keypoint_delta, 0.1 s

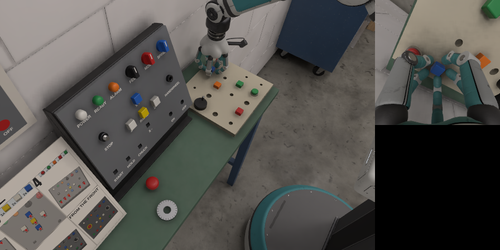R 119 815 813, 0 100 0, -81 0 -59, 34, tips 0 -25 147, 25 -8 146, 15 20 146, -14 20 146, -24 -8 147. Base. Camera 831, 3 83 56, 100 -4 0

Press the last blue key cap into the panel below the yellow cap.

R500500500494500496506500504t500506500i495501500m497497500r503496500l505502500 B500500500
